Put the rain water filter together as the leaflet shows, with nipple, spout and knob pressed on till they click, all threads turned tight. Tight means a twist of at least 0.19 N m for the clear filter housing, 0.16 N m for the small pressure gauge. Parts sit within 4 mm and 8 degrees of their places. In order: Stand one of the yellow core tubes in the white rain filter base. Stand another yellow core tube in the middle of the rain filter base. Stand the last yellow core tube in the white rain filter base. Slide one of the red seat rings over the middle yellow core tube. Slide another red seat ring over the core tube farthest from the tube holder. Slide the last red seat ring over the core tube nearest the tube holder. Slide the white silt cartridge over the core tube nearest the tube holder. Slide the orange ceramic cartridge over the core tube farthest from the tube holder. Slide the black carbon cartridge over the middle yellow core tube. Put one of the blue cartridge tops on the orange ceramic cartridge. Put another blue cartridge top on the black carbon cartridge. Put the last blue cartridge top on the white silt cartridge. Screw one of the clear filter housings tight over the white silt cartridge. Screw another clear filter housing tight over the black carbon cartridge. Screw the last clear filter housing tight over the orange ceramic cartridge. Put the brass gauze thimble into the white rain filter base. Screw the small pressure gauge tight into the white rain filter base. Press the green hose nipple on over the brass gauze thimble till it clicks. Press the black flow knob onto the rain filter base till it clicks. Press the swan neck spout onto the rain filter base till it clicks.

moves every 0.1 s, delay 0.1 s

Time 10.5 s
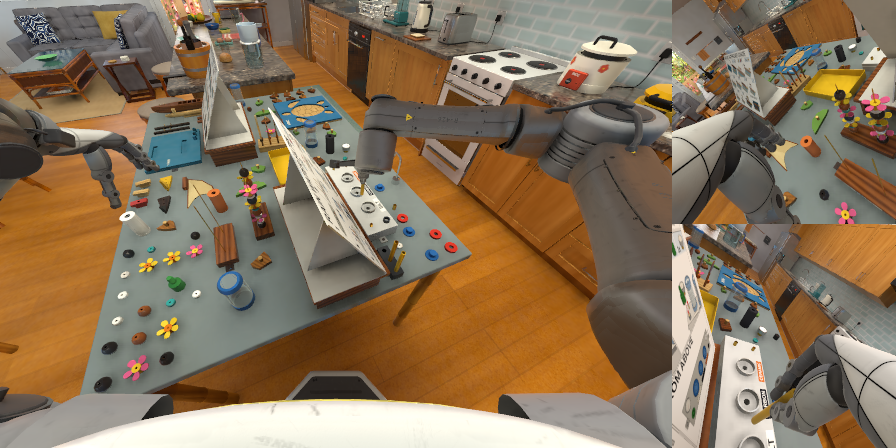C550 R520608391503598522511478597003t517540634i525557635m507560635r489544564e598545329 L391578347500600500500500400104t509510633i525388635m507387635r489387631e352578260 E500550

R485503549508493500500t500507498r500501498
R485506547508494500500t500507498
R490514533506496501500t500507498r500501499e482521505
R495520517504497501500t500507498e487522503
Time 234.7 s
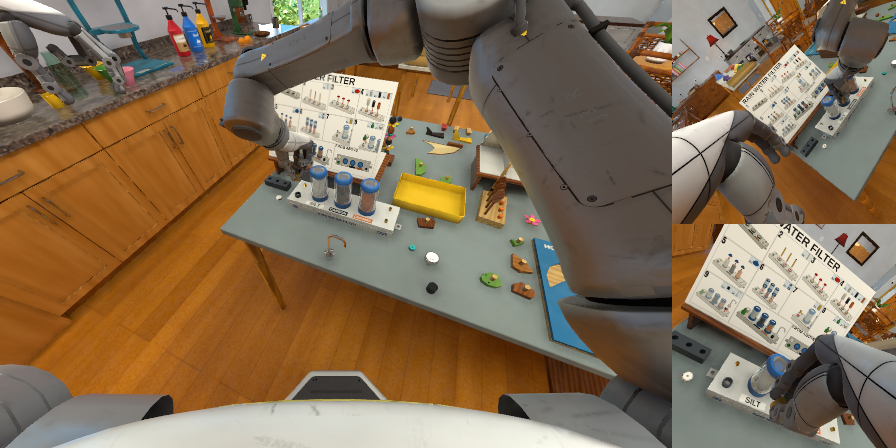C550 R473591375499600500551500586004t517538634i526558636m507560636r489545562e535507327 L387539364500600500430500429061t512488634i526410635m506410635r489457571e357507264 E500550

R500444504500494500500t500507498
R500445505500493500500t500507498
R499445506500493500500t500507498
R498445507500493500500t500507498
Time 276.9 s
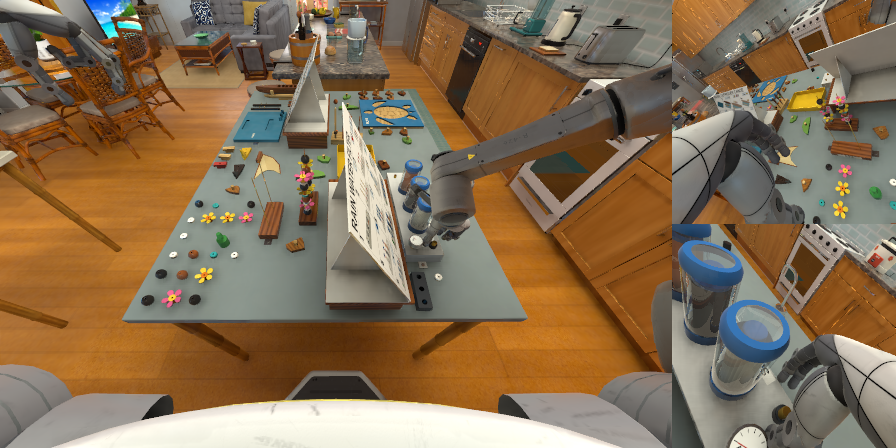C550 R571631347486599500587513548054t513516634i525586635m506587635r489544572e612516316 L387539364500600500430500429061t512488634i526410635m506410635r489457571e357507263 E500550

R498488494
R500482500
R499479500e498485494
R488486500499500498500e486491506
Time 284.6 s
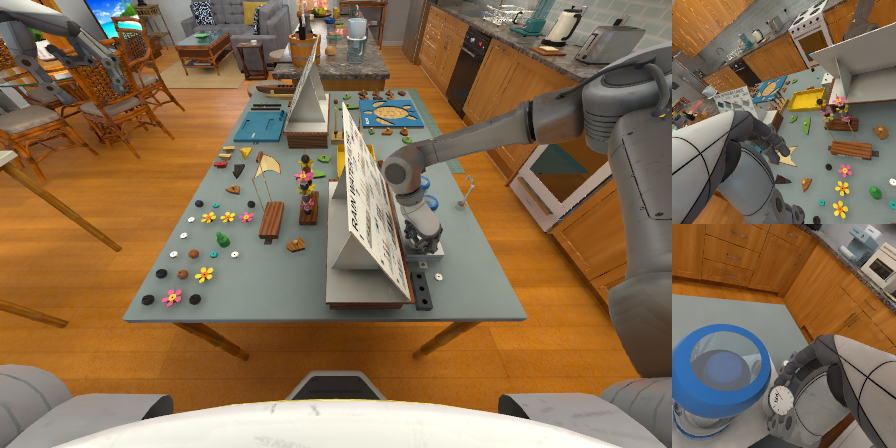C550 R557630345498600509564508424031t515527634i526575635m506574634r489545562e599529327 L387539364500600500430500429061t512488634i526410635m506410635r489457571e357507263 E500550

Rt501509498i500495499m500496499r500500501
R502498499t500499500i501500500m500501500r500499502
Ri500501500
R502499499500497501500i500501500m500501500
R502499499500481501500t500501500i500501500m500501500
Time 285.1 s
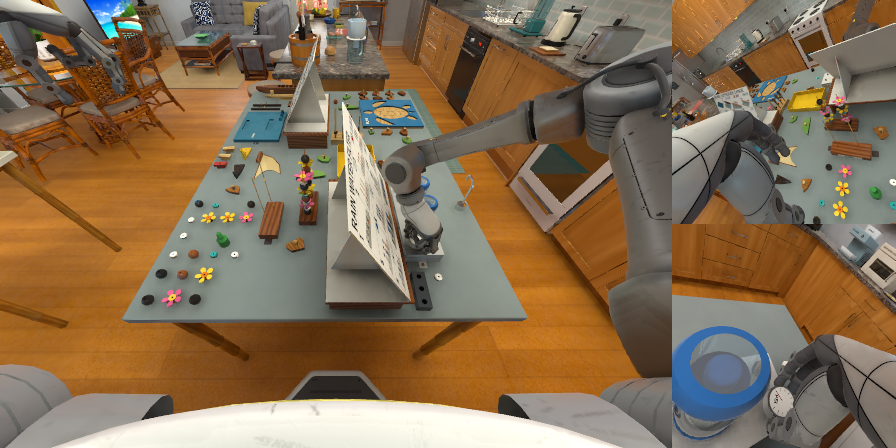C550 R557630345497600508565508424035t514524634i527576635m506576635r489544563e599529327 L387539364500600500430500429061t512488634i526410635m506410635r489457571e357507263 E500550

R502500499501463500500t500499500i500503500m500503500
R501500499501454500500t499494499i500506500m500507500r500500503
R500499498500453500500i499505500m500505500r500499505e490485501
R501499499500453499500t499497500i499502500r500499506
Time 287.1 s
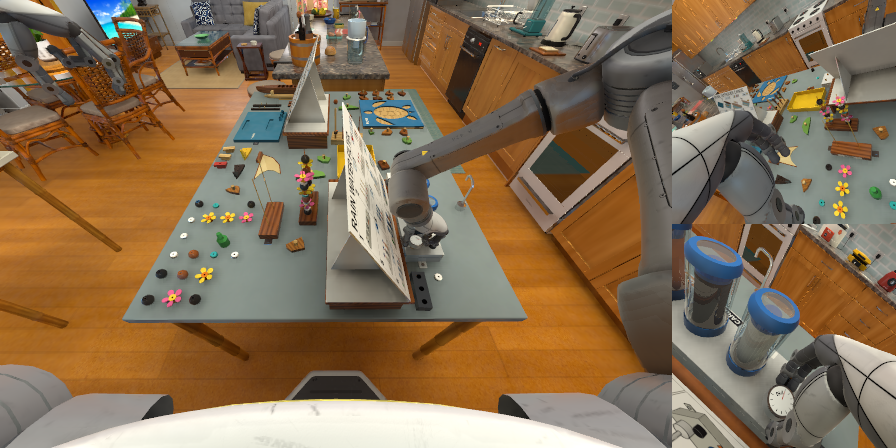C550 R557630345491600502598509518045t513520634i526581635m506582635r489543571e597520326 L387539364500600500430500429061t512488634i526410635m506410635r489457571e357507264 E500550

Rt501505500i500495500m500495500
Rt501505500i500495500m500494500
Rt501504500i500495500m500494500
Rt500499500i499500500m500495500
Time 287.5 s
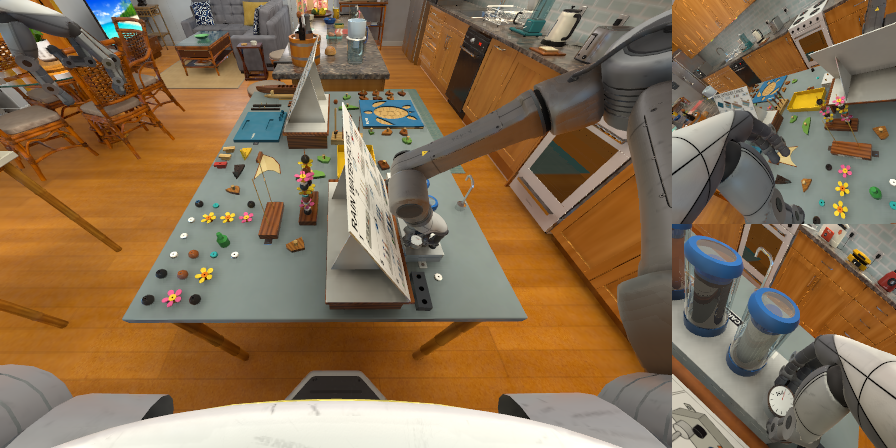C550 R557630345491600502598509518035t514525634i526576636m506576636r489543571e597520326 L387539365500600500430500429061t512488634i526410635m506410635r489457571e357507264 E500550

R501500499500510500500t501514497i499494499m500494498r500500499
R500499498500529500500t503528491i498487496m500488494r500500497
R500499498500543500500t504534488i498484495m500486493
R501499499500547501500t504536487i498482495m500485494r500500497e501515503
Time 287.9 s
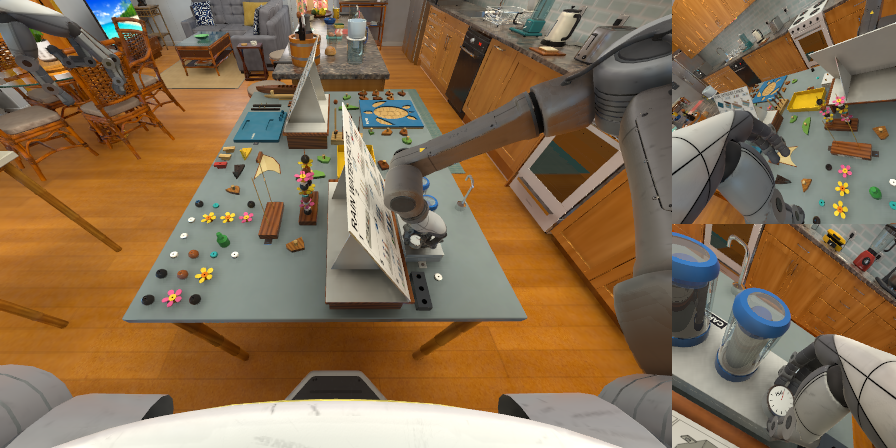C550 R557630345492600505599508490031t515526634i526575635m506573635r489543569e596522327 L387539365500600500430500429061t512488634i526410635m506410635r489457571e357507264 E500550

R501499499500547501500t504536486i498481494m500484493r500500497
R502499499500547500500t504536486m499484494r500500497
R502499499500537500500t504536486r500501497
R503499499500519501500t504537486m499485494r500501497
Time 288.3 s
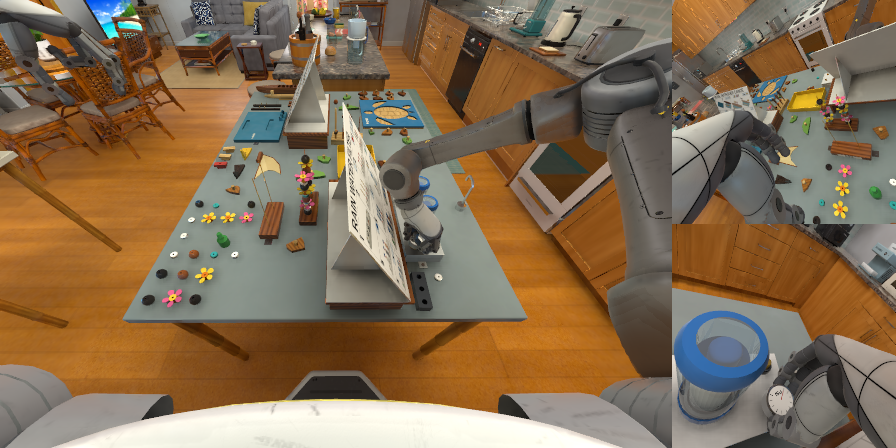C550 R557630345497600508571508430030t515527634i527574635m506573635r489544565e598528327 L387539364500600500430500429061t512488634i526410635m506410635r489457571e357507263 E500550

R503499499t504536486r500501497
Rt504537485r500501497
Rt504537485
Rt502519495i498491498m500493498r500501500
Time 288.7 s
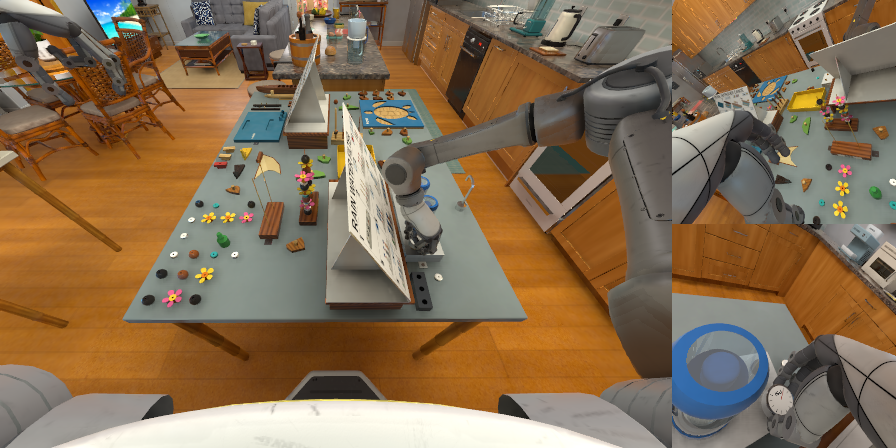C550 R557630344497600509564509424030t515527634i528574635m506573634r489545561e600530327 L387539364500600500430500429061t512488634i526410635m506410635r489457571e357507263 E500550

R503498499t500499500i500499500m500499500r500499502
Ri500501500m500501500
hold
R502499500500488500500t500501500i500501500m500501500
R502500500500467500500t500501500i500502500m500501500
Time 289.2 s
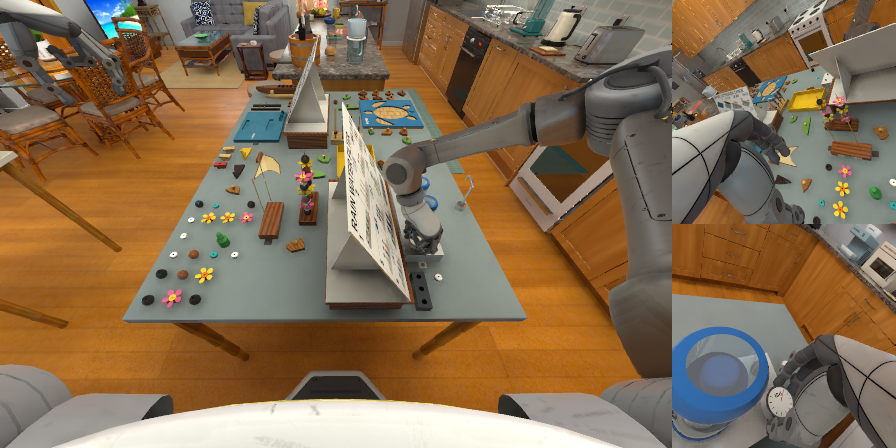C550 R557630345497600509564509424035t514523634i528575635m506574635r489544563e600530327 L387539364500600500430500429061t512488634i526410635m506410635r489457571e357507263 E500550

R502500499501453500500t500497499i500505500m500505500e487487503
R501499499501448500500t499494499i499507500m500509500r500499504
R501499499500447500500i498505500r500499506
R501499499500448499500t500498500i498501500m501503500r500500506e500483496
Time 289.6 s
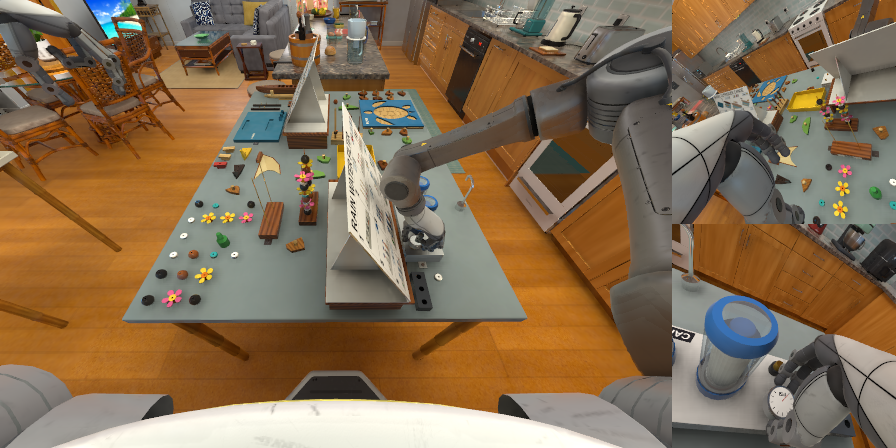C550 R557630345492600506596509474043t514521634i528580635m506579635r489544564e597524327 L387539364500600500430500429061t512488634i526410635m506410635r489457571e357507263 E500550

R501499499500459499500t500501500m501499500r500500504
R501499499500480500500
Rr500500502
Rr500500501
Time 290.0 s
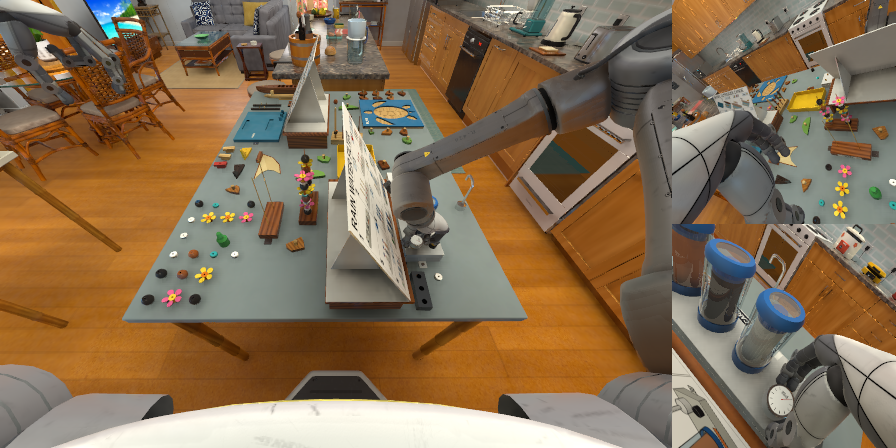C550 R557630345491600500595509530046t513519634i526581635m507582635r489543570e598519325 L387539365500600500430500429061t512488634i526410635m506410635r489457571e357507264 E500550

hold
Rt500503500i500497500m500497500
R500500499t501504500i500496500m500496500
Ri500496500m500496500
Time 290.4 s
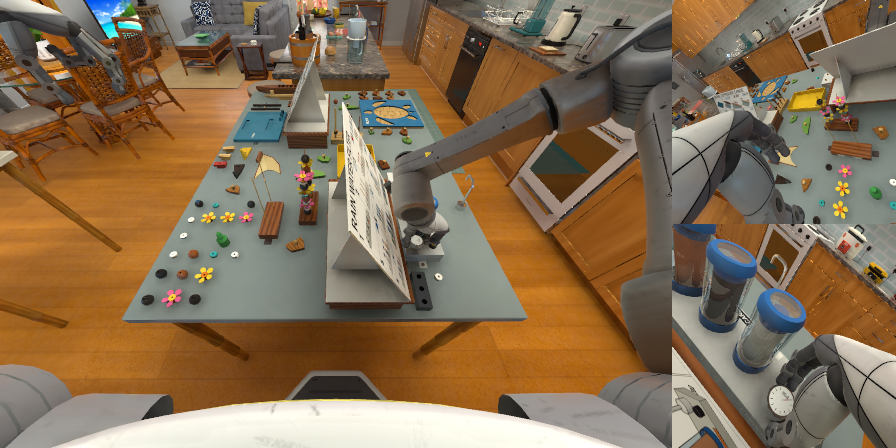C550 R557630345491600500595509530045t514520634i526581635m507581635r489543571e598519325 L387539365500600500430500429061t512488634i526410635m506410635r489457571e357507264 E500550

R501500499t500503500i500496500m500496500
Rt500503500i500499500m500496500
Ri500501500m500496500
R501499499501511500500t500503500m500501500
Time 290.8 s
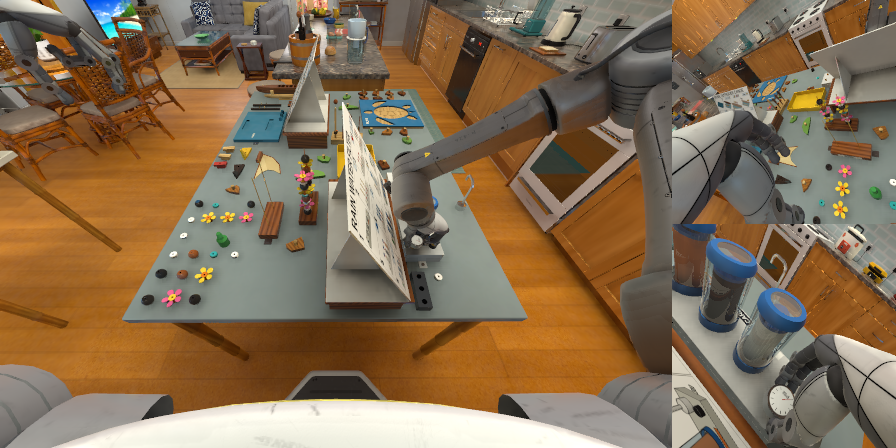C550 R557630345491600500595509530036t514524634i526577635m507576635r489543571e598519325 L387539365500600500430500429061t512488634i526410635m506410635r489457571e357507264 E500550

R501499498501532500500t500505499i500497499m500498499
R500499499500547500500t501515497i499491498m499492497r500500497e494515507
R500500499499552500500t502526493i498486497m499487496
R501500499500553501500t503534488i498483496m499485494r500500497
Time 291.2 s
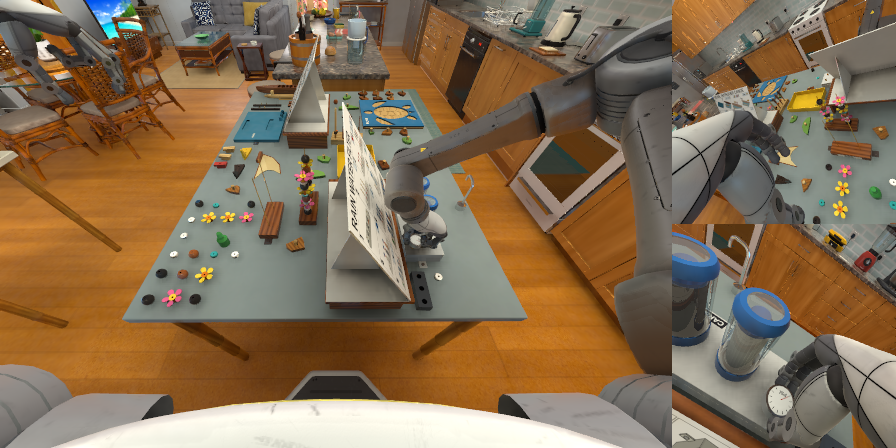C550 R557630345492600505599508490033t514525634i526576635m507574634r489543570e597523327 L387539365500600500430500429061t512488634i526410635m506410635r489457571e357507264 E500550

R501500499500553501500t503535487i498483495m500484494r500500497
R502500501500541500500t503535487i497483495m500487495r500500497
R504500502500521500500t503535487m500489496r500500497
Rt503535487r500501497
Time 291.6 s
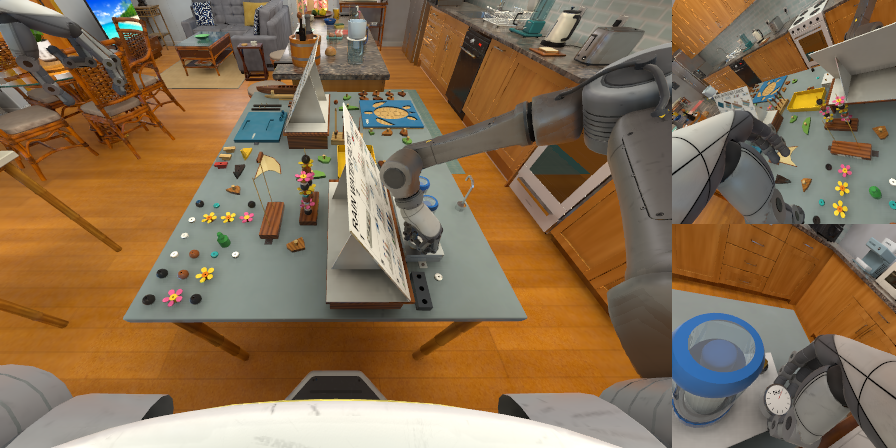C550 R556630344497600508570508429029t515527634i527575635m507571633r489543566e600530327 L387539365500600500430500429061t512488634i526410635m506410635r489457571e357507264 E500550

Rt503535487r500501497
R505500502501502500500t503534487r500501497
Rt503535487m499490496
Rt503535487r500501498
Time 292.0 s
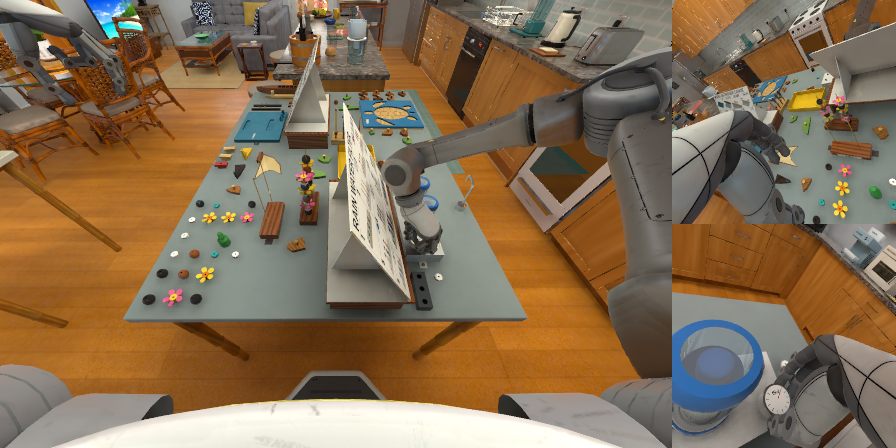C550 R557630344497600508566508425029t515527634i526575635m507570633r489545562e601530327 L387539365500600500430500429061t512488634i526410635m506410635r489457571e357507264 E500550

Rt501518495i499491498m500495498r500501500 L506503497500501500500t501497500i500503500m500503500
Rt500499500i500499500m501500500r500500501 L514512494501502500500t501495500i500505500m500505500
R505499502i500501500m501501500 L518525492501504499500i500505500
Rm500501500r500499501 L518538491501507498500t501496500i500505500m500505500
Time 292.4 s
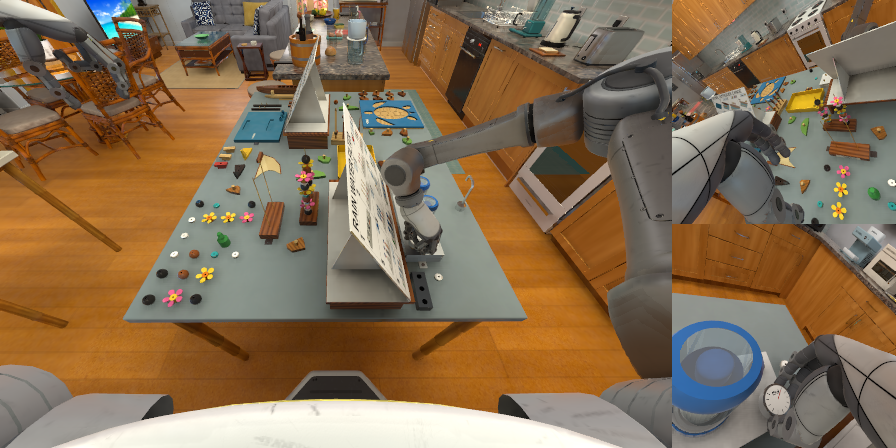C550 R557630344497600509566508425031t514525634i526575635m506570633r489545561e601530327 L390542364500600501429501430056t513486634i525413636m506413635r489457571e357507263 E500550

Rt500502500i500501500m500501500 L516547492502508498500t501496500i500504500
Rt500502500i500502500m500501500 L513551492502509498500t500494500
Rt500498499i500505500m501505500 L512551492502509497500t500501500
Rt499495499i500507500m501508500r500499504 L511550493502509497500t500498500i500502500m500501500
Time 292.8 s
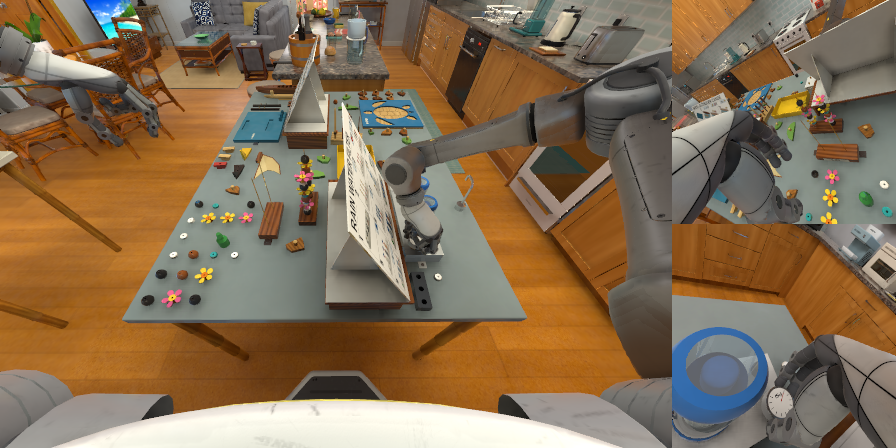C550 R557630344497600509565509424036t514523634i526576635m506573634r489544562e600530327 L396561361502600503421503438046t514480634i525418636m506418635r489457571e354512261 E500550

R503495499500499500500m500509501r500499506 L511551493502510497500t500501500i500500499e500508511
R505485498500498500500t500498500i500502500m500505501r500499506 L511551494502510497500i500499500e501509515
R511474497499491500500t500501501i500499501m500501501r500500505e506479492 L510551494501510497500i500499500e502509519
R521465494498480500500 L510551494501509497500
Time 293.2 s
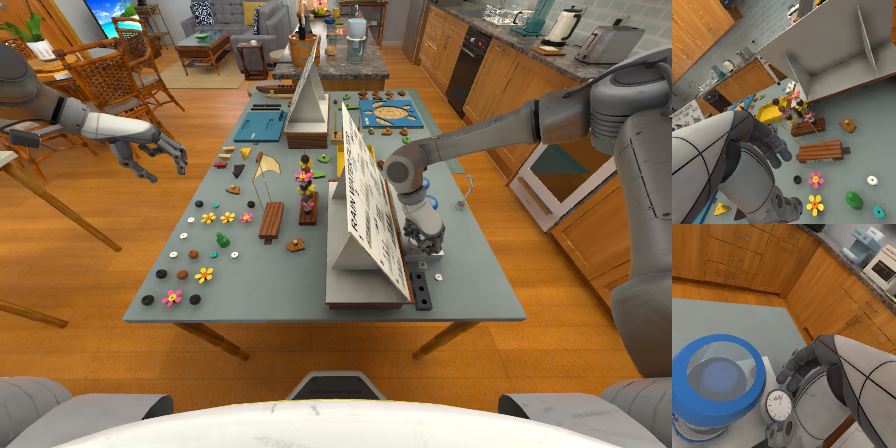C550 R558627344497600509566509425048t513518633i526583635m507582635r489543568e601528326 L400584358507600505414509450045t514480634i525419635m506419635r489457571e353516263 E500550

R528461492498472499500 L510550494501508498500
R531460491498468498500 L510550494501508498500
R531461492498466498500 L510546494501507498500
R530463492498465498500 L510539495501504499500
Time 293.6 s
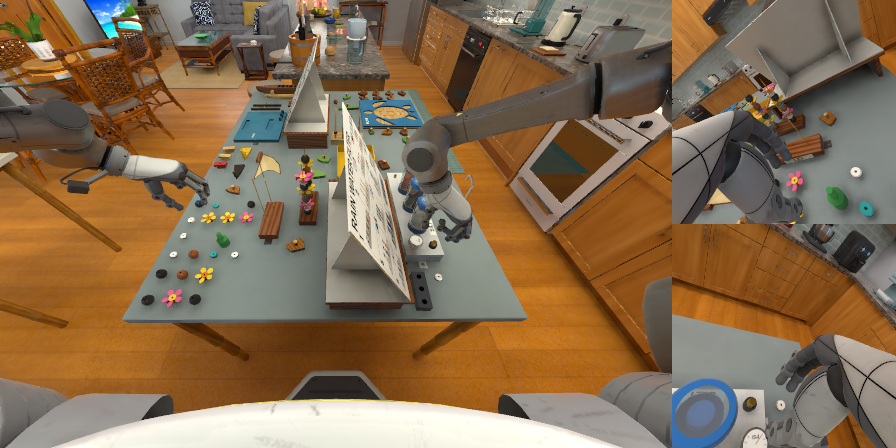C550 R568611342495600505589507455046t513520634i526582636m507582635r489543571e609514317 L404606356512599504408512462046t513480634i526418635m506419635r489457571e354522272 E500550

R531464491499465497500e526473464 L508525496
R532465491499466497500e529477458 L505510497
R535467490499466497500e535483449
R540471488500467497500e541493439
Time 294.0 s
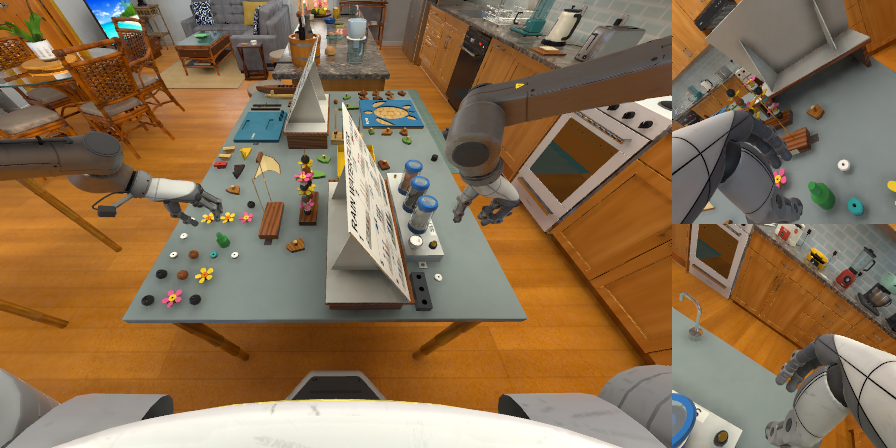C550 R581596338496600501600504504045t514520634i526582636m507582635r489543571e622503300 L407619355513599504407514466046t513480634i526418635m506419635r489457571e354527276 E500550

R540479488500471497500e540502438
R536490490500478498500
R524497493500486498500
R511499497500494499500
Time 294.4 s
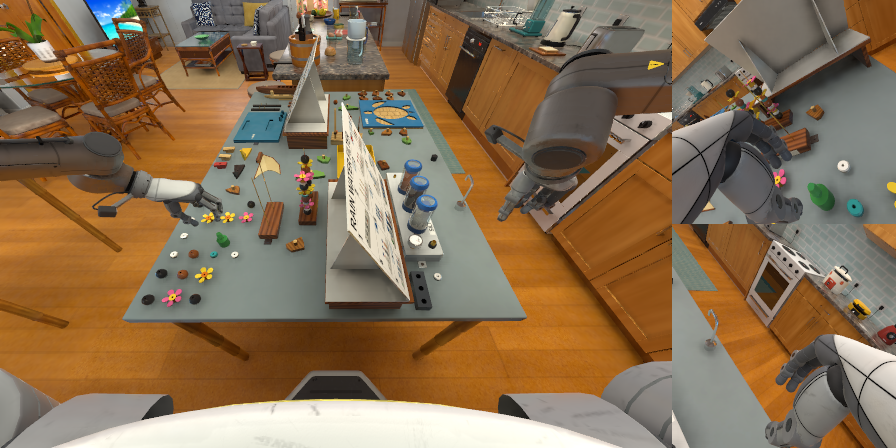C550 R597587335499600500589501546045t514520634i526582636m507582635r489543571e638503275 L407618355513599505407514466046t513480634i526418635m506419635r489457571e354527276 E500550

hold
hold
hold
hold
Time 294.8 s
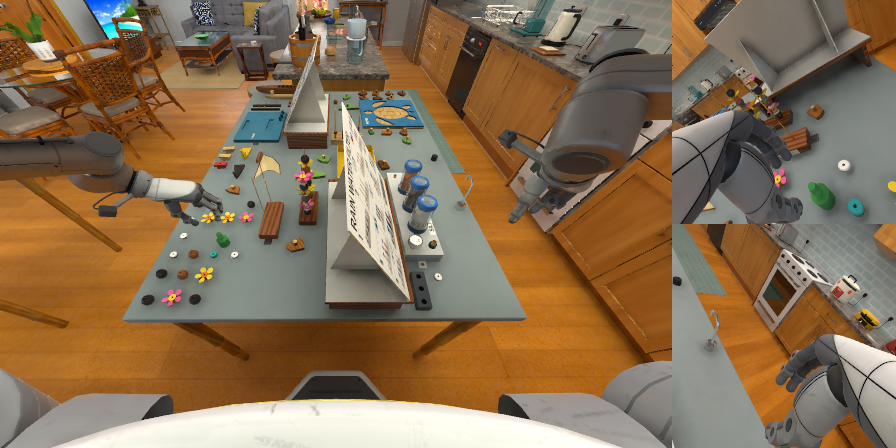C550 R600587334500600500586500550045t514520634i526582636m507582635r489543571e641505270 L407618355513599504407514466046t513480634i526418635m506419635r489457571e354527276 E500550

hold
L500498499
L500498499
hold
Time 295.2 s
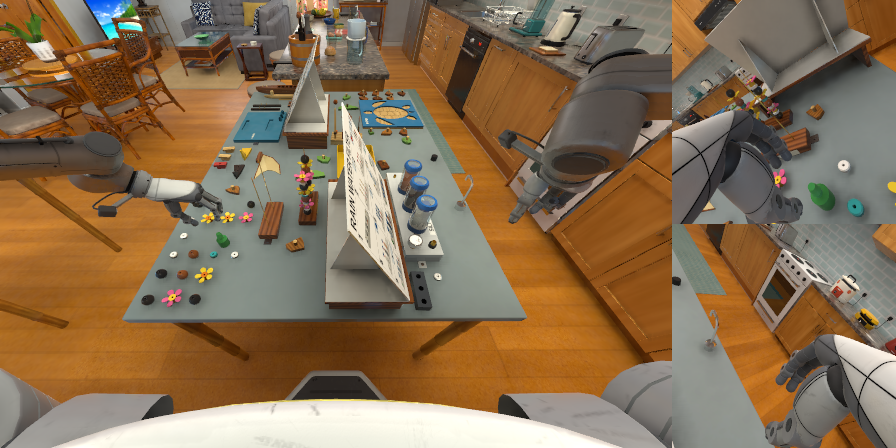C550 R600587334500600500586500550045t514520634i526582636m507582635r489543571e641505270 L407618355513599505407514466046t513480634i526418635m506419635r489457571e354527276 E500550

hold
L504511496e502504507
L508523494501501500500e503508511
L507530495e503513513
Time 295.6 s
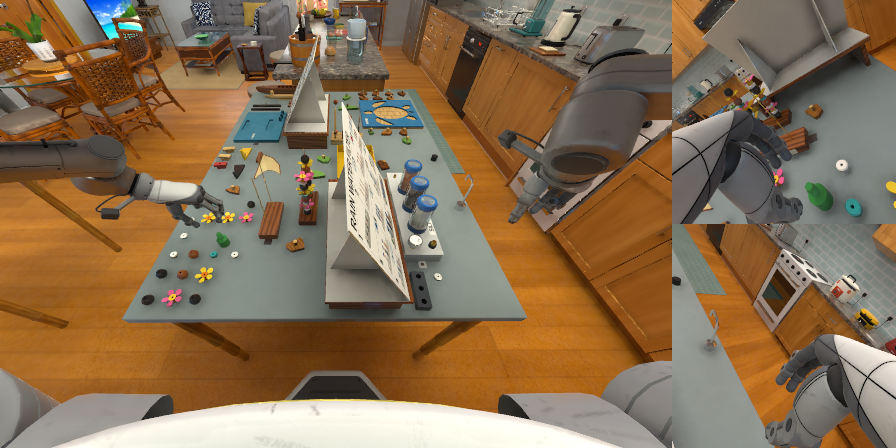C550 R600587334500600500586500550045t514520634i526582636m507582635r489543571e641505270 L408621355513599505407514466046t513480634i525418635m506419635r489457571e354527277 E500550

L504531497e503516514
L502532498500500499500e502519511
L501530498e501524510
L500524498e500520505
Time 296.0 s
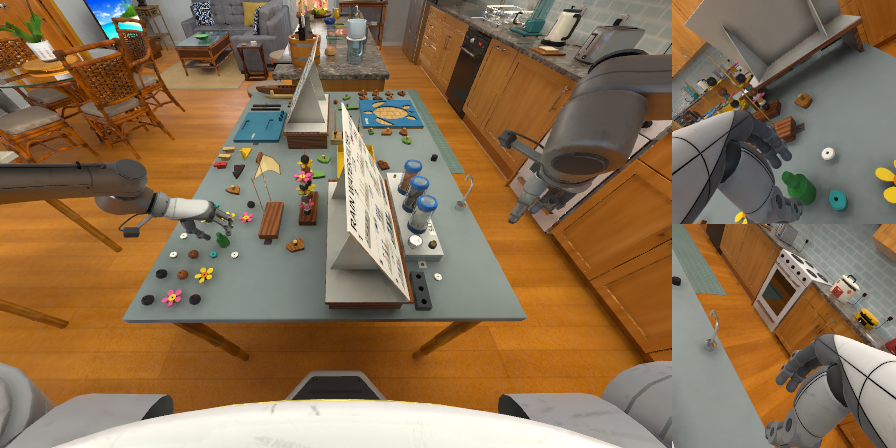C550 R600587334500600500586500550045t514520634i526582636m507582635r489543571e641505270 L410635354514599505407515467046t513480634i525418635m506419635r489457571e355533281 E500550

L500515499
L500507499
hold
hold
